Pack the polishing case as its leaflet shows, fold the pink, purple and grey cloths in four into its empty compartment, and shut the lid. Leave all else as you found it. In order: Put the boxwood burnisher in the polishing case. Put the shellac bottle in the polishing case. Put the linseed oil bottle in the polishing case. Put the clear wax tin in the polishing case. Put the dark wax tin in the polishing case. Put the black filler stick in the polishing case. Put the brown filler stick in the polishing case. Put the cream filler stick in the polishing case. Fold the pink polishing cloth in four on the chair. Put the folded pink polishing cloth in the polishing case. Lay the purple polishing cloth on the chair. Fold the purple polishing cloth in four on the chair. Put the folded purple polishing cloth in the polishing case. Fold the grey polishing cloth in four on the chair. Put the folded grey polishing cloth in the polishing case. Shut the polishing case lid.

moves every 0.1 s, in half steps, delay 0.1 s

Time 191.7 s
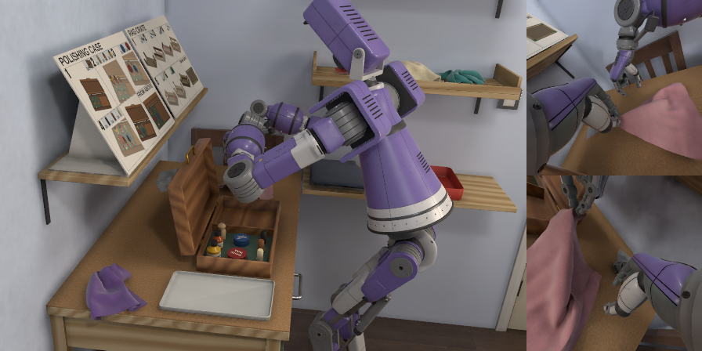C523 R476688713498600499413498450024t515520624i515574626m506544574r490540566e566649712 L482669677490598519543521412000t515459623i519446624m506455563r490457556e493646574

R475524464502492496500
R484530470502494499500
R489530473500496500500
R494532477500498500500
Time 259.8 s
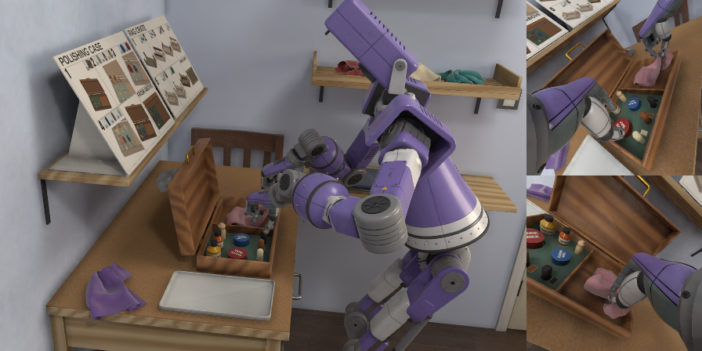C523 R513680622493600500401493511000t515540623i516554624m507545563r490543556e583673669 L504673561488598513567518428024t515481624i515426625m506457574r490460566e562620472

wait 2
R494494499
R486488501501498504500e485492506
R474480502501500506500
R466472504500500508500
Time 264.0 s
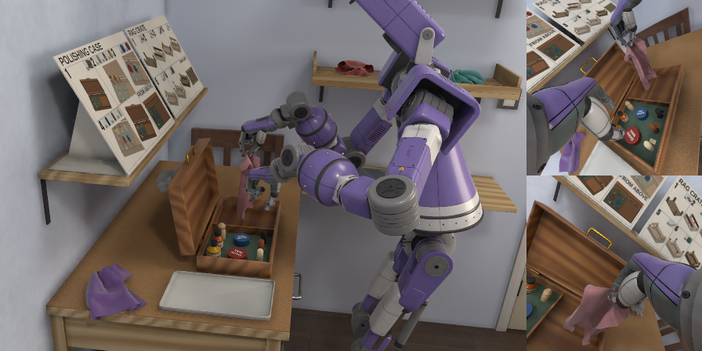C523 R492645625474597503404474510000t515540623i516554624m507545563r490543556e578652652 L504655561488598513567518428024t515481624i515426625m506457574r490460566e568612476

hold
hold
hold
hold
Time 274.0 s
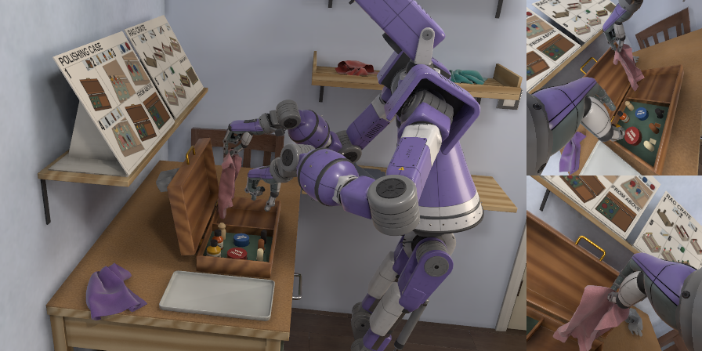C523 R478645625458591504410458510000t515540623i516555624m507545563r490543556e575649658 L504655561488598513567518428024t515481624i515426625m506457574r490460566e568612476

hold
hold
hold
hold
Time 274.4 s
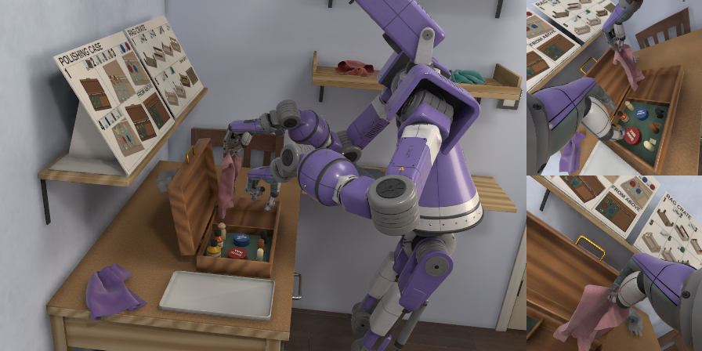C523 R478645625458591504410458510000t515540623i516555624m507545563r490543556e575649658 L504655561488598513567518428024t515481624i515426625m506457574r490460566e568612476

hold
R498506500
R494514499
R492526500500500498500
R490534500
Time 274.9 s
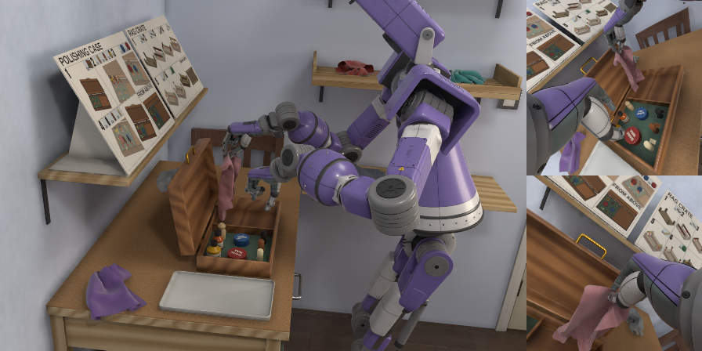C523 R477648625459591504410458510000t515540623i516555624m507545563r490543556e576649658 L504655561488598513567518428024t515481624i515426625m506457574r490460566e568612476

R492536502500500498500
R498536500499500496500
R516530498501500494500
R530524497500500492500
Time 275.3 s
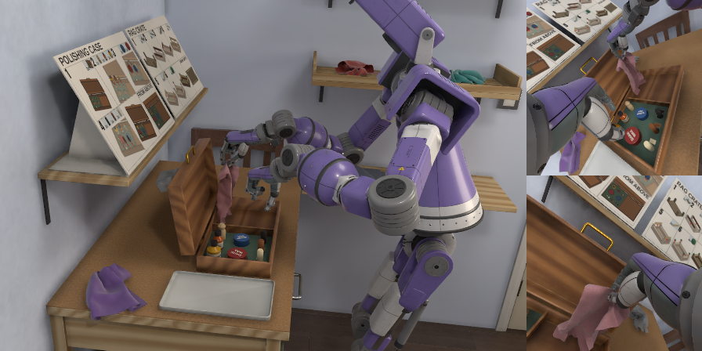C523 R478655625461592504408461510000t515540623i516555624m507545563r490543556e578651658 L504655561488598513567518428024t515481624i515426625m506457574r490460566e568612476

R536520498500500492500
R540520497498500492500
R538518497498500492500
R536520498500500490500
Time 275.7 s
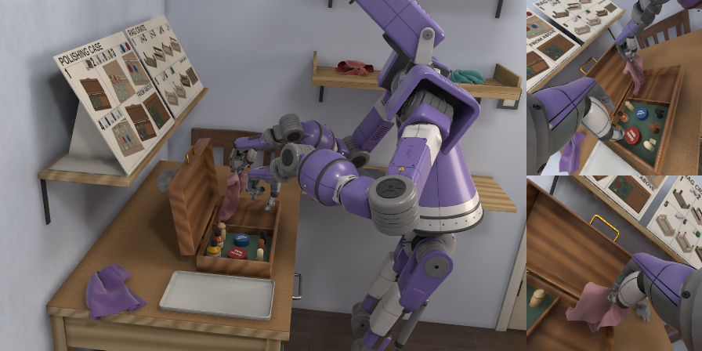C523 R486660625467594503406467510000t515540623i516555624m507545563r490543556e583653658 L504655561488598513567518428024t515481624i515426625m506457574r490460566e568612476

R538520497500500490500
R538520497500500490500
R538520497500500490500e521504509
R538520497500500492500
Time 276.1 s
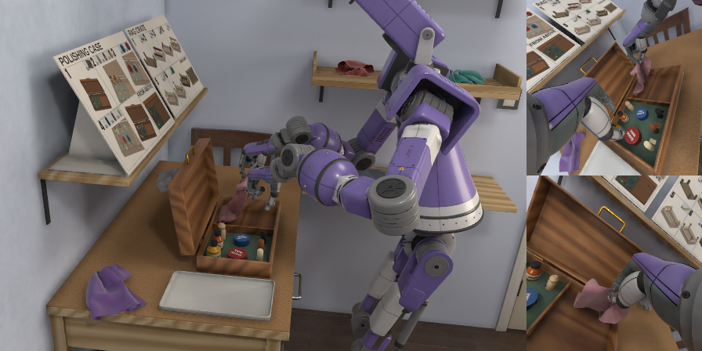C523 R495664624474596503404474510000t515540623i516555624m507545563r490543556e588655659 L504655561488598513567518428024t515481624i515426625m506457574r490460566e568612476

R538520497500500492500
R538522495500500490500
R538522495498500490500
R536520498498500492500
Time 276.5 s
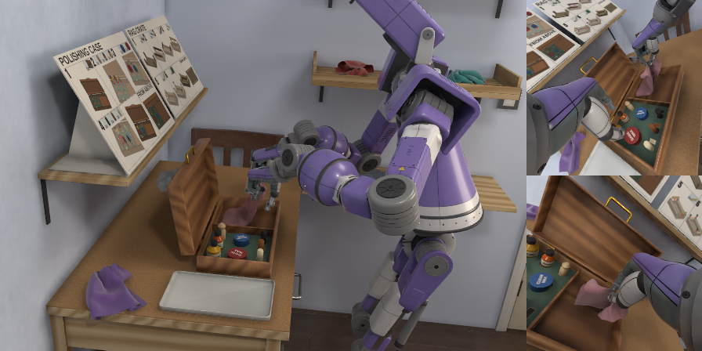C523 R503669623480598502403480510000t515540623i516555624m507545563r490543556e594656660 L504655561488598513567518428024t515481624i515426625m506457574r490460566e568612476

R536520498500500492500
R534518496500500492500
R524514498501500494500
R514508499499500496500
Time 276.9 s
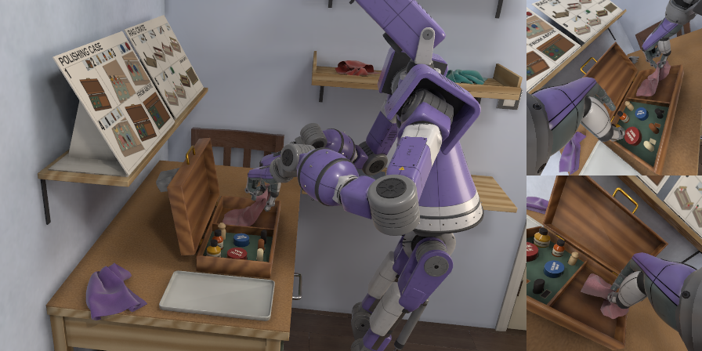C523 R511673622485599502402485510000t515540623i516555624m507545563r490543556e599657660 L504655561488598513567518428024t515481624i515426625m506457574r490460566e568612476

R506504499
hold
R500500500
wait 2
R504502501
R508504500500500498500
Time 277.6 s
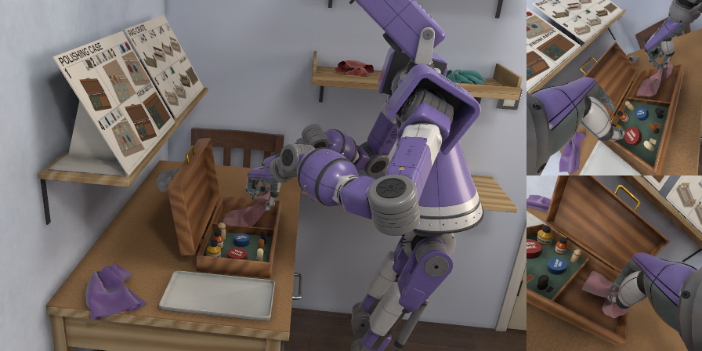C523 R511673622486599501402486511000t515540623i516555624m507545563r490543556e600657660 L504655561488598513567518428024t515481624i515426625m506457574r490460566e568612476

R516508500501500496500
R522512499501500496500
R525514500499500494500
R525512500499500494500
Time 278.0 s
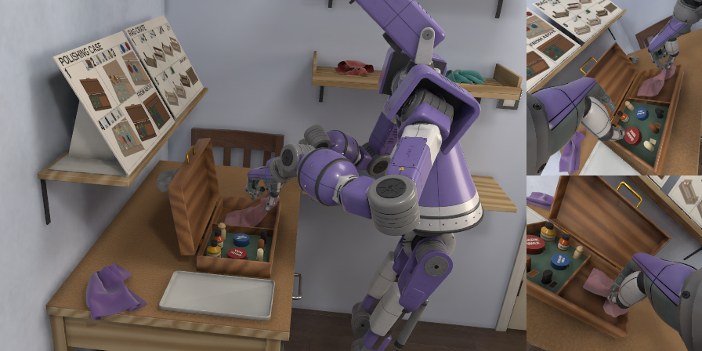C523 R515675622489599501401488511000t515540623i516555624m507545563r490543556e603658661 L504655561488598513567518428024t515481624i515426625m506457574r490460566e568612476

R527512500501500496500
R525512500501500496500
R516508500499500496500
R510506500
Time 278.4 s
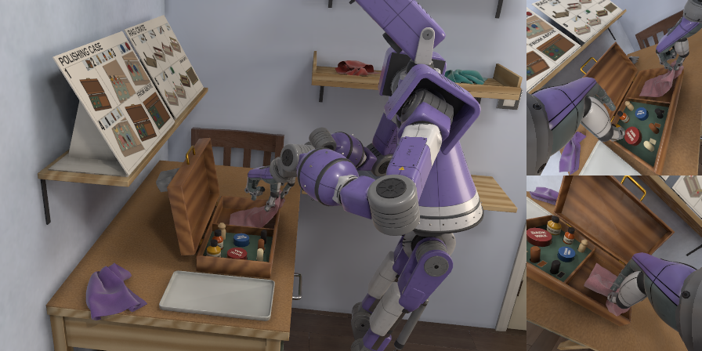C523 R521678622492600501401492511000t515540623i516555624m507545563r490543556e606658661 L504655561488598513567518428024t515481624i515426625m506457574r490460566e568612476

R506504499500500498500
hold
hold
hold
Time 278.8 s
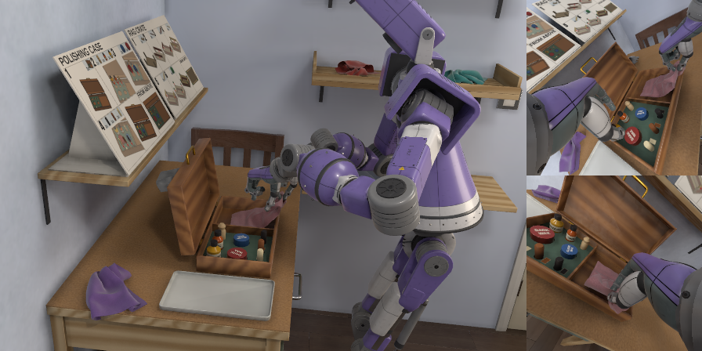C523 R522679621493600501401493511000t515540623i516555624m507545563r490543556e607658661 L504655561488598513567518428024t515481624i515426625m506457574r490460566e568612476

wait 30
R496502501
R490504502
R484508502
R478510501e484498504
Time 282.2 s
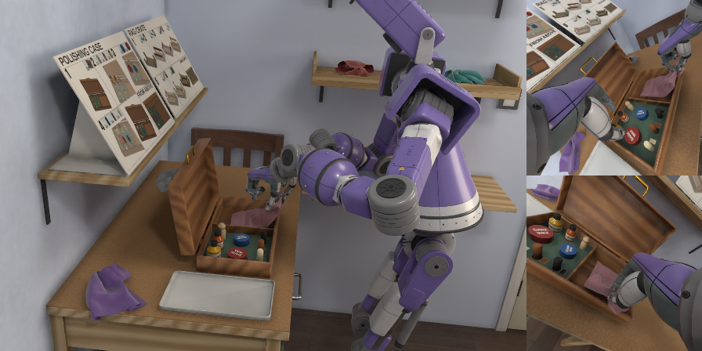C523 R520680622493600501401493511000t515540623i516555624m507545563r490543556e606658661 L504655561488598513567518428024t515481624i515426625m506457574r490460566e568612476

R472512503500500502500
R468514504501500504500
R466510502499500506500
R464510502500500508500
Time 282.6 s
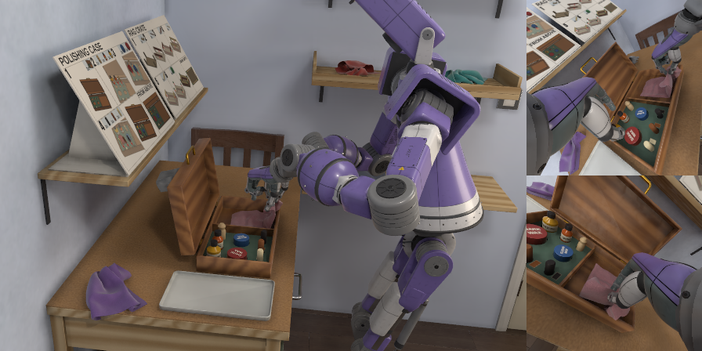C523 R513682622491600501401491511000t515540623i516555624m507545563r490543556e602658661 L504655561488598513567518428024t515481624i515426625m506457574r490460566e568612476

R464510502500500508500
R462512505502500508500
R462514505502500508500
R466518502499500506500
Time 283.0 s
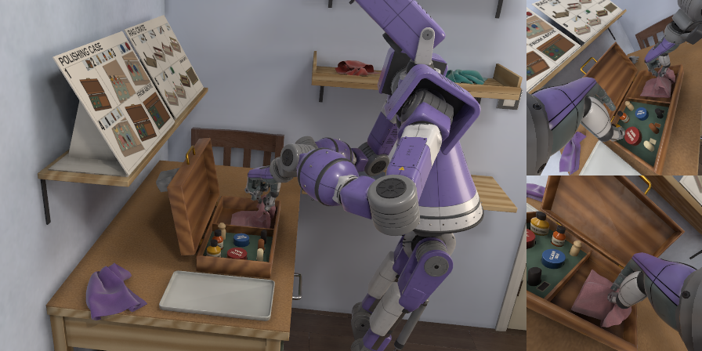C523 R505685623485599502402485510000t515540623i516555624m507545563r490543556e599657660 L504655561488598513567518428024t515481624i515426625m506457574r490460566e568612476

R466518502499500506500
R466518504500500508500
R466520504500500508500
R470522503501500506500
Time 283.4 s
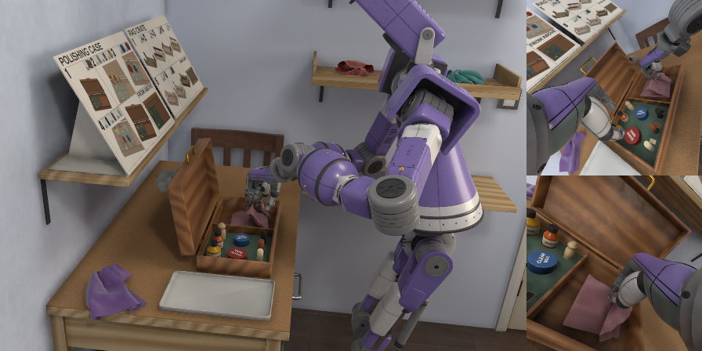C523 R497689624480598502403480510000t515540623i516555624m507545563r490543556e596657658 L504655561488598513567518428024t515481624i515426625m506457574r490460566e568612476

R474522502501500506500
R478522501
R480522503499500504500
R482522502499500506500
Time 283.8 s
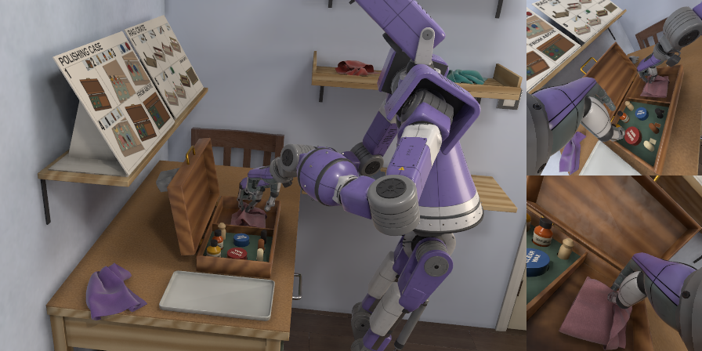C523 R491694625477597502403477510000t515540623i516555624m507545563r490543556e593657657 L504655561488598513567518428024t515481624i515426625m506457574r490460566e568612476

R482522502
R484520500501500504500
R488516501
R494512501
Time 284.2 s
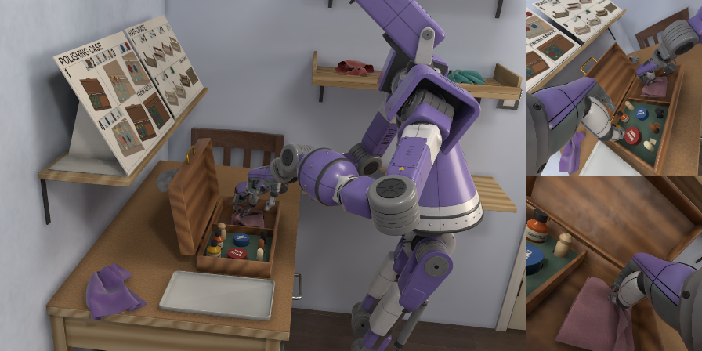C523 R488698625475597503404474510000t515540623i516555624m507545563r490543556e592657655 L504655561488598513567518428024t515481624i515426625m506457574r490460566e568612476

R496504501
hold
hold
hold
R498504500500500498500
